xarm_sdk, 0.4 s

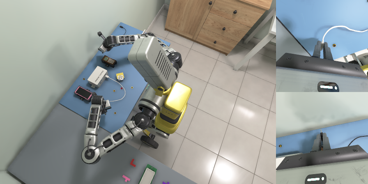R 621 -169 95, 62 1 -79, 2 -100 0, 8. L 325 237 63, 0 1 -100, -65 -76 0, 11. Base. Camera -25 397 1151, 18 -34 -92, -88 -48 0
right.set_servo_cartesian([620.9, -169.4, 94.9, 179.9, -38.2, 1.1])
right.set_gripper_position(60)
left.set_servo_cartesian([324.5, 237.5, 63.1, -179.8, 0.3, -40.9])
left.set_gripper_position(82)
base.move(0.0, 0.0, 0.0)

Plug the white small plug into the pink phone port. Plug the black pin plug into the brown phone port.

right.set_servo_cartesian([566.6, -161.5, 124.9, 179.8, -38.0, 1.1])
right.set_gripper_position(0)
left.set_servo_cartesian([343.3, 233.4, 88.1, -179.8, 0.2, -72.1])
left.set_gripper_position(0)
